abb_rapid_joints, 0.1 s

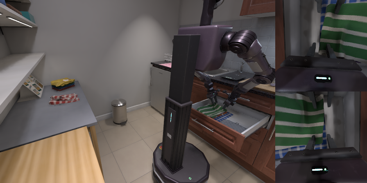R joints 47 19 -93 57 -28 -11 21, 512 -34 691, 23 36 -90, 97 -1 25, 40. L joints 40 22 -78 53 -31 -11 5, 527 82 684, 26 -36 -90, -96 2 -28, 36. Torso joints 814. Base. Camera -788 -621 1356, 44 81 -39, 88 -48 -2
T_ROB_R: MoveAbsJ [47.0,19.1,-92.9,56.7,-28.4,-10.7,21.4], vmax, fine, tool0;
T_ROB_R: g_MoveTo 39.6;
T_ROB_L: MoveAbsJ [40.0,22.4,-77.8,53.5,-31.2,-10.9,4.6], vmax, fine, tool0;
T_ROB_L: g_MoveTo 35.9;
Set_torso [813.7];
Set_base [0.0,0.0,0.0];

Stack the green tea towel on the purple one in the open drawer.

T_ROB_R: MoveAbsJ [46.8,19.8,-93.0,57.8,-27.5,-11.3,21.2], vmax, fine, tool0;
T_ROB_L: MoveAbsJ [39.7,22.7,-77.8,53.7,-30.0,-10.8,4.0], vmax, fine, tool0;
Set_base [0.1,0.1,0.0];
